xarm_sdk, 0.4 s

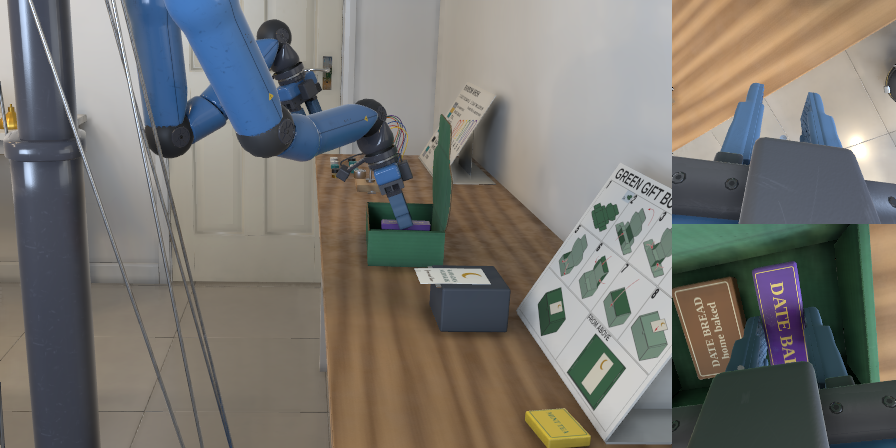R 558 83 880, 35 -12 -93, -31 -95 1, 34. L 430 331 1029, 42 0 -91, -79 -50 -36, 34. Base. Camera -28 -1392 1304, 28 92 -27, 96 -28 2
right.set_servo_cartesian([558.1, 82.8, 880.4, 179.7, -21.9, -17.9])
right.set_gripper_position(312)
left.set_servo_cartesian([429.6, 330.6, 1029.4, -158.1, -11.9, -62.4])
left.set_gripper_position(309)
base.move(0.0, 0.0, 0.0)

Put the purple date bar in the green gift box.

right.set_servo_cartesian([558.5, 82.0, 828.4, 179.8, -22.0, -18.0])
right.set_gripper_position(294)
left.set_servo_cartesian([429.6, 330.4, 1029.6, -158.0, -11.8, -62.4])
base.move(0.0, 0.1, 0.0)
